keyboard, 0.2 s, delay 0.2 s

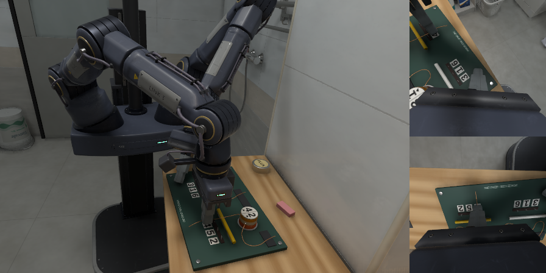R 34 405 415, 0 100 0, -29 0 96, 0. L -38 413 558, -24 79 -57, -92 0 39, 0. Camera 438, 3 45 89, 100 -7 0

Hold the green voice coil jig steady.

R> f2 s1 L> r1
